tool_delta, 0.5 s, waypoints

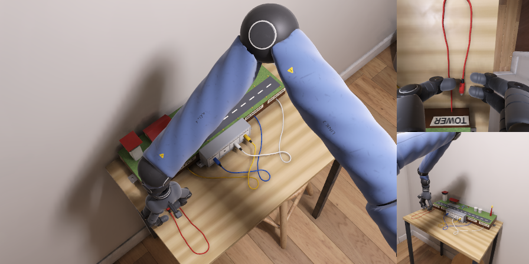R -204 1360 477, 0 100 1, -83 0 -55, 25, tips 0 -24 158, 15 23 160, -15 23 160. Base. Camera 1384, -7 87 49, 100 8 0

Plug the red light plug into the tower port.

R494500507499500501492t500502500i500495500m500495500
